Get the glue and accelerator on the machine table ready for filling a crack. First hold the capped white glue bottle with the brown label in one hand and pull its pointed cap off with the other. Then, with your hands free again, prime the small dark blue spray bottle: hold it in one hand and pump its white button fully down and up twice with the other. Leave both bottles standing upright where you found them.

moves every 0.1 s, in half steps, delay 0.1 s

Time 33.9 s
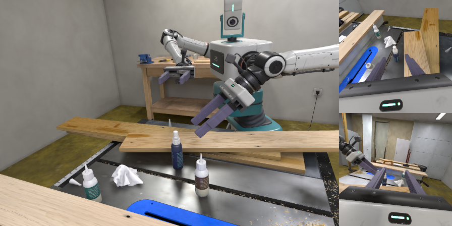C522 R496549444474500403403499526069e497518576 L512574392423564497496500600070e638531407

hold
hold
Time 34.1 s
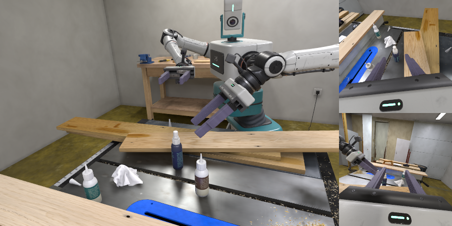C522 R496549444474500403403499526069e497518576 L512574392423564497496500600070e638531407

hold
hold
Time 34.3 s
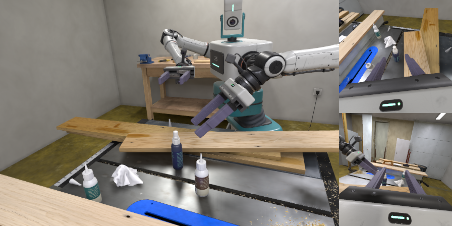C522 R496549444474500403403499526069e497518576 L512574392423564497496500600070e638531407

hold
hold
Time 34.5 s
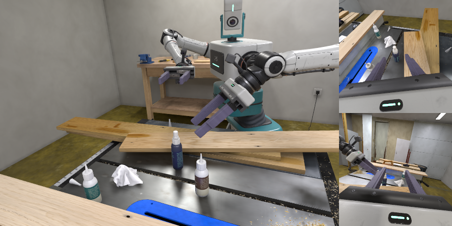C522 R496549444474500403403499526069e497518576 L512574392423564497496500600070e638531407

done
